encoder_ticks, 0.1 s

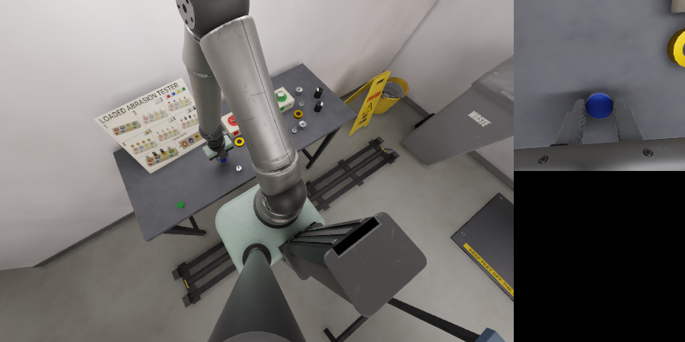R joints 1 32 14 140 -43 11 53, 353 69 49, 0 0 -100, 1 -100 0, 31. Torso joints 534. Base. Camera -20 120 754, 31 -20 -93, -53 -85 0
2057,2417,2209,3643,1556,2174,2657,31,534,0,0,2048

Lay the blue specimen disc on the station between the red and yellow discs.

2222,2398,2306,3612,1592,2249,2534,28,534,0,0,2048
